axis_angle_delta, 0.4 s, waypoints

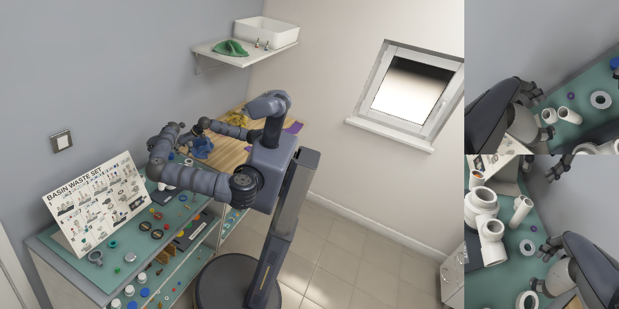R 554 -230 146, 1 0 -100, 83 55 1, 36, tips 15 21 125, 24 72 125, 6 72 125, -10 40 66, -21 40 59. L 614 -58 222, 0 0 -100, -99 14 0, 47, tips 15 -16 124, 24 -78 125, 6 -77 125, -10 -40 66, -22 -39 59. Base. Camera -96 983 1131, 23 -79 -57, -92 -37 14

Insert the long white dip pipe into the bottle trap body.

right position: -0.3 -1.0 -1.2; rotation: -0.09 0.26 0.96 0.5; gripper: 3.6; thumb: 0.0 0.0 0.0; index: 0.0 0.1 0.0; middle: 0.0 0.0 0.0; ring: 0.0 0.0 0.0; little: 0.0 -0.1 0.1
left position: 1.2 -1.4 -5.0; rotation: -0.24 0.01 -0.97 2.1; thumb: 0.0 0.0 0.0; index: 0.0 -0.1 0.0; middle: 0.0 0.0 0.0; ring: 0.0 0.0 0.1; little: 0.0 0.0 0.0
base: 0.0 0.0 0.0
